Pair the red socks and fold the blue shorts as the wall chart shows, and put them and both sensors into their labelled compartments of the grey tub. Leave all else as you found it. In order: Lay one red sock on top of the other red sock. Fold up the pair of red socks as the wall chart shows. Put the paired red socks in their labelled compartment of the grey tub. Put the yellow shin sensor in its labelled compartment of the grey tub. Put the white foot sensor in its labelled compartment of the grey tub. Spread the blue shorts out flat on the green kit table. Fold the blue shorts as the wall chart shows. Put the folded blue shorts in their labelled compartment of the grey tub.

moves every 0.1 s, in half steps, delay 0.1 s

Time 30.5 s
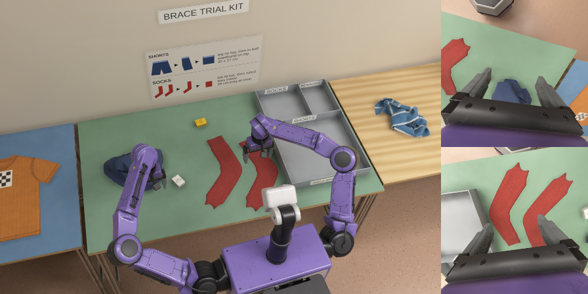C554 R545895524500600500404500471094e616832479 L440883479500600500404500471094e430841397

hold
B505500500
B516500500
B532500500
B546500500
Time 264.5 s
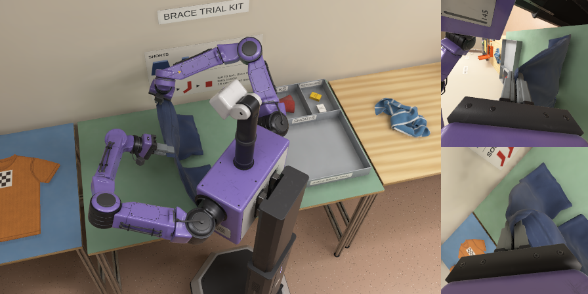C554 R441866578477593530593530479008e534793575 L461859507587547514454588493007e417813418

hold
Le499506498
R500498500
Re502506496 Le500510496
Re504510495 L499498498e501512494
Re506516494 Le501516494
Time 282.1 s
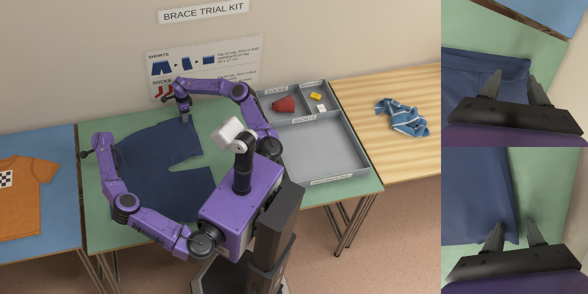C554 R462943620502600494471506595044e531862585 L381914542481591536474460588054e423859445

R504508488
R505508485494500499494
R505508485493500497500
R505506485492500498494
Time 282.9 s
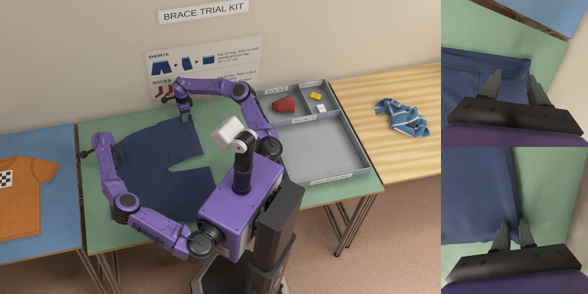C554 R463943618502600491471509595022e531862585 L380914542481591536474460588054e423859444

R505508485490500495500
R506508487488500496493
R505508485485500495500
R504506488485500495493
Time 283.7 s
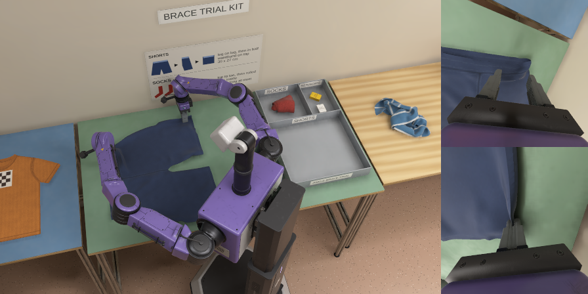C554 R464943616506598482471519594003e529863584 L381914542481591536474460588054e423859444

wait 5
R502500496503500501500
R502492496507498503500
R502484496512498504500
R501476497517500504500
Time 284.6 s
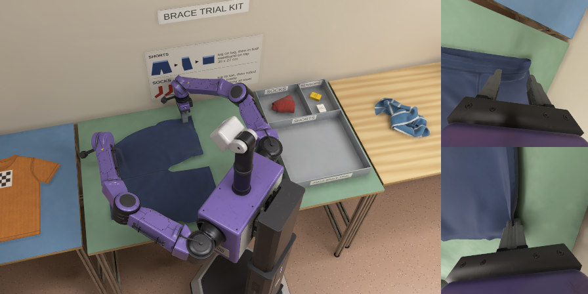C554 R464943615505598483471518594003e530863584 L380914542481591536474460588054e423859444

R501476497520500506500
R500478496523500507500
R502482496527500509500
R502484496531500509500
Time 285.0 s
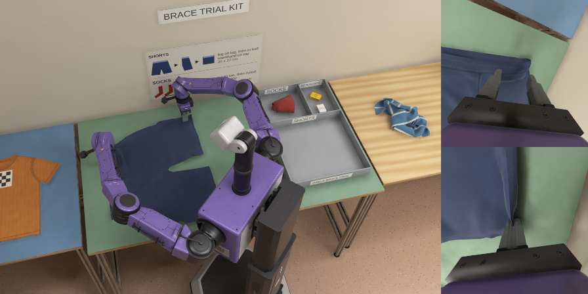C554 R464940615502600493470507595003e535858585 L380914542481591536474460588054e423859444

R502486496534500509500
R501484494537500510500
R501486494538500512500
R501486494538500512500
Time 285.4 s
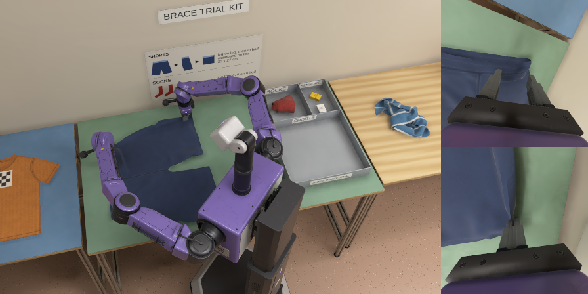C554 R464937614497599511471488595003e542854586 L380914542481591536474460588054e423859445

R500488496535500511500
R500488496532500510500
R501490497527500509500
R501492497521500508500
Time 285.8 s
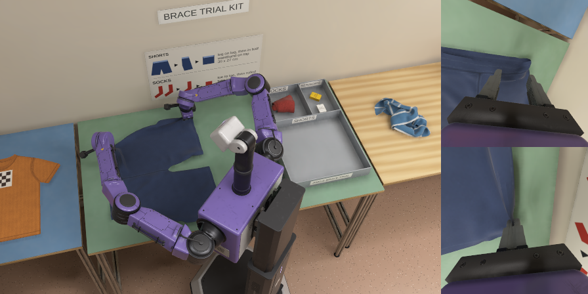C554 R464935614491595531472468590003e546851586 L380914542481591536474460588054e423859445

R502496499514500503500
hold
hold
hold
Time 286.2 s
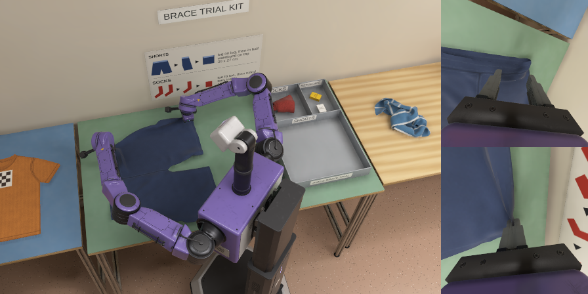C554 R465934614488591540473458587003e547850585 L380914542481591536474460588054e423859444

R499500498
L499500498
R496500498501498502500 L500500496 B500500498
R496500498 L499500494500498500500 B500500496
R495500496 L499500494 B501500494
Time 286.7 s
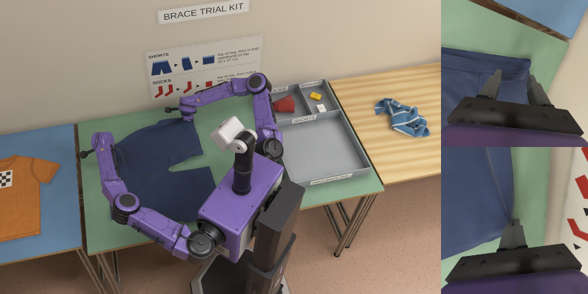C554 R465934613488591540473458587003e547850585 L380914542481591536475460588054e423859444

R495500496 L497498492 B501500493
R490500495500498500500 L495500489500498500500 B501500492
R486500492 L492500484 B500500490
R482498490500496500500 L492500479500496500500 B501500489
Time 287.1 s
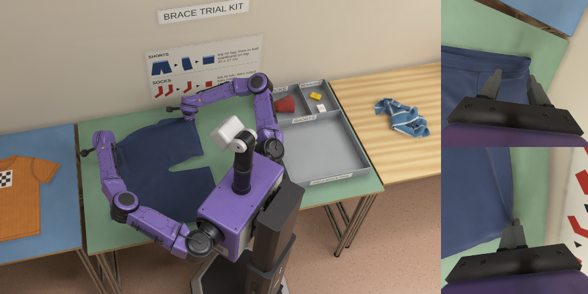C554 R466935614488591541474458587003e549850585 L381914544482591536475460588054e422858445

R481498488500496500500 L490500476500496500500 B501500487
R475498487500494500500 L488500472500494500500 B501500486
R472500485500494500500 L484500467500494500500 B501500485
R468500482500494500500 L484498463500494500500 B501500484
